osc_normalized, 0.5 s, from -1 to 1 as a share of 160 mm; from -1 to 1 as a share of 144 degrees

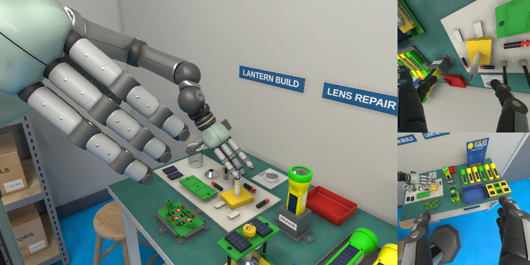R 457 -204 485, 53 43 -73, 60 -80 -3, 126, tips 0 -75 145, 23 74 147, 0 74 147, -23 74 147. L 558 295 144, 55 -7 -83, -31 91 -29, 104, tips 0 62 146, 23 -100 131, 0 -59 147, -23 -100 131. Base. Camera 569 -464 587, -14 90 -41, 99 14 -2

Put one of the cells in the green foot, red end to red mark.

[-0.001, 0.002, 0.000, 0.000, 0.000, 0.000, -1.00, 0.000, 0.000, 0.000, 0.000, 0.000, 0.000, 0.000, 0.000, 0.000, 0.000, 0.000, 0.000, 0.243, -0.004, -0.181, 0.050, 0.069, -0.176, -0.15, 0.000, -0.058, -0.004, 0.000, 0.000, 0.000, 0.000, 0.103, 0.000, 0.000, 0.000, 0.000, 0.000, 0.000, 0.000]
